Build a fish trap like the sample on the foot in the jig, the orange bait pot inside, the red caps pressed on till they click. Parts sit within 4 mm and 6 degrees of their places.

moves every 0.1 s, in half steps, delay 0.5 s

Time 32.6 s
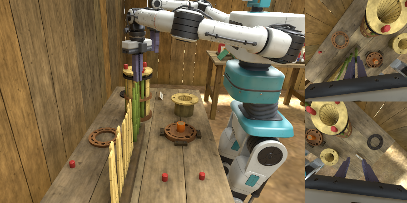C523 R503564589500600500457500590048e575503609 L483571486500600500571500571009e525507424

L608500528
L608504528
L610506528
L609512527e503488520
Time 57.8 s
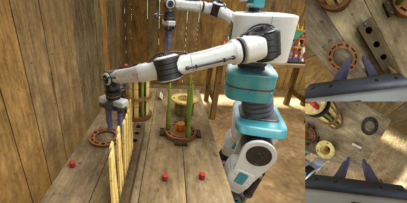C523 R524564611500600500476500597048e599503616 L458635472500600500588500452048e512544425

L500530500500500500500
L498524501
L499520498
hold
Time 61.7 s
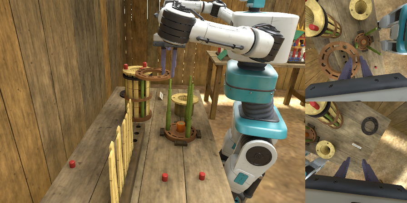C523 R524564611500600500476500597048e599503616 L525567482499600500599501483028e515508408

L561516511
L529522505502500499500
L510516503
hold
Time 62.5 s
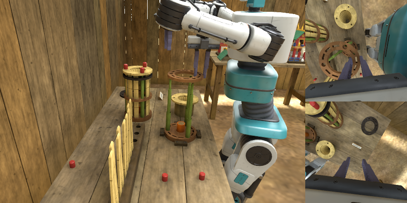C523 R524564611500600500476500597048e599503616 L553571487500600501600500490028e513503423

hold
L497508500
L496518501
L496526501
L498530501
L501540502
L502550499
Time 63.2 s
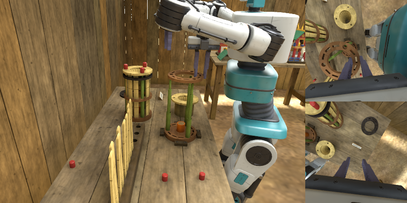C523 R524564611500600500476500597048e599503616 L553572487501600501600500490028e513503423

L500546500
L500536500
L500532500
L500534500
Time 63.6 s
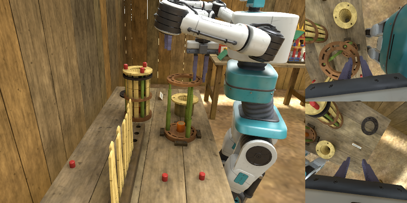C523 R524564611500600500476500597048e599503616 L552579488501600500600499491028e512507424

L500550500e496520505
L500568500
L500578500
L500580500
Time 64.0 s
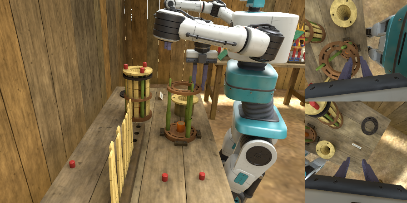C523 R524564611500600500476500597048e599503616 L552588488501600501600500490028e511512425

L500572500
L500558500
L500540500
L500526500
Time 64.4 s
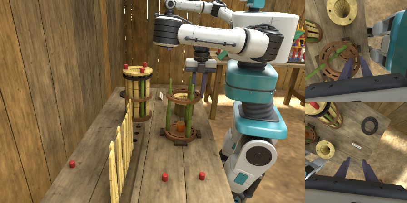C523 R524564611500600500476500597048e599503616 L552602488501600500600499490028e510520427

L500512500
hold
hold
L499502498500500500514
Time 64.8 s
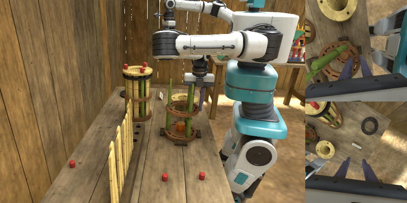C523 R524564611500600500476500597048e599503616 L552615488501600500600499490028e510528428

hold
hold
hold
hold
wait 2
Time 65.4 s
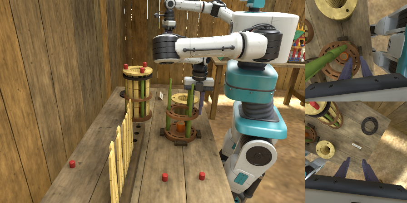C523 R524564611500600500476500597048e599503616 L552617488500600501600500490028e510529428

hold
L501492502
L501478502
L500454500
L496428498
L486410495
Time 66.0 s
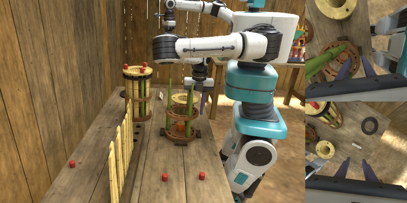C523 R524564611500600500476500597048e599503616 L552617487500600501600500490042e510529428

L475402491e507432467
L458408485500500500485
L438420479
L420438476
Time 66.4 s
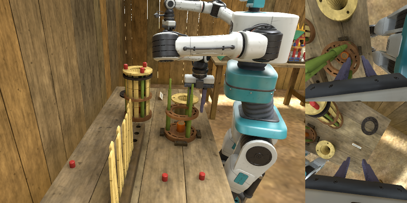C523 R524564611500600500476500597048e599503616 L552610487500600501600500490042e510524427

L410456471
L406468464
L408474453498498501500
L414478440
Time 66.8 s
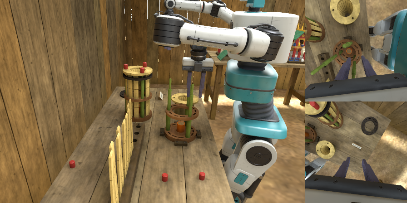C523 R524564611500600500476500597048e599503616 L543588484500600501600500490042e512512416

L423480430
L432480421e535502435
L436480418e538502438
L438480414e538502445
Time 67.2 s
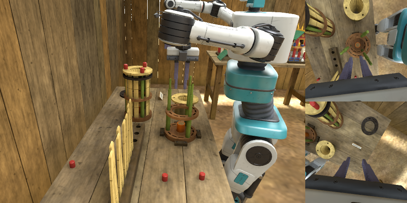C523 R524564611500600500476500597048e599503616 L526580478501600501600499491027e516511401

L440480412
L441480414
L441478414
L438478414
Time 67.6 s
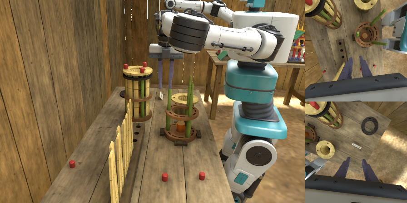C523 R524564611500600500476500597048e599503616 L508575460501600501600499491027e524512386

L438478414
L442480416
L446482420e511492491
L455484436
